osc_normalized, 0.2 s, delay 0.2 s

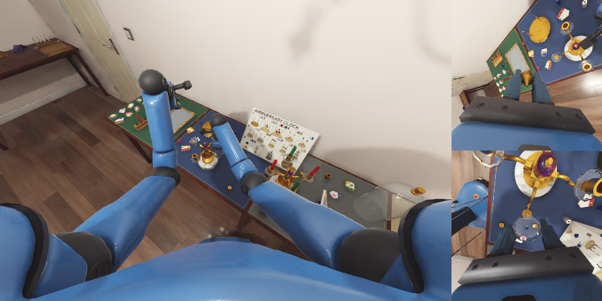R 599 27 986, 0 0 -100, 99 -11 0, 54. L 672 216 1252, 61 0 -79, -78 -17 -60, 25. Base. Head -1 54. Camera 103 -1 1681, 58 -1 -81, -1 -100 0

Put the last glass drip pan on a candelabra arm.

[0.003, 0.009, -0.052, 0.000, 0.000, 0.000, -0.04, 0.000, 0.000, 0.000, 0.000, 0.000, 0.000, 0.55, 0.000, 0.000, 0.000, 0.000, 0.000]
